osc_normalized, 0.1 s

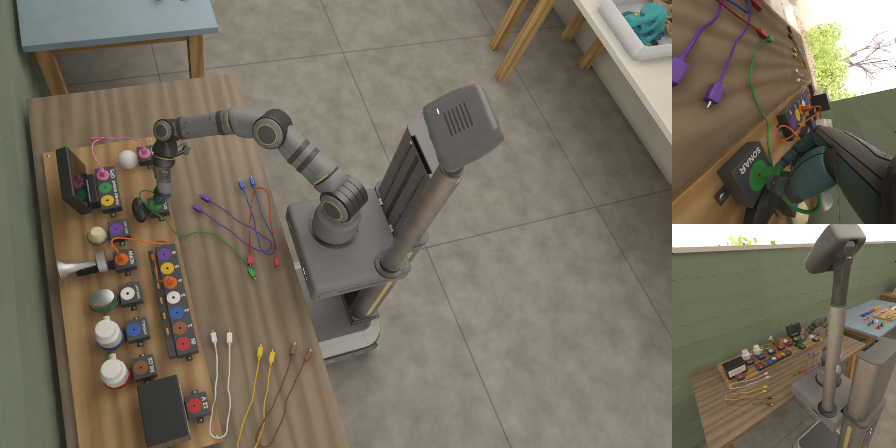R 533 -224 73, 43 0 -90, -1 100 0, 3, tips 13 28 104, 13 49 105, 6 37 53. Base. Camera 532 655 1556, -29 -40 -87, -94 31 17

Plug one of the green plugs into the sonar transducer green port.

[0.003, -0.002, -0.001, -0.002, 0.108, 0.000, 1.00, 0.000, 0.000, 0.000, 0.000, 0.000, 0.000, 0.000, 0.000, 0.000, 0.000, 0.000, 0.000]
